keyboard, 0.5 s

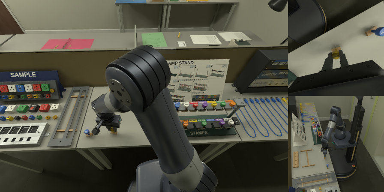R -170 653 313, 0 100 0, -99 0 13, 22. Head -3 50. Camera 717, 0 77 64, 100 0 0

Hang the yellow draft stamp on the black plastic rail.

> d98 r59 s7 q2 x22
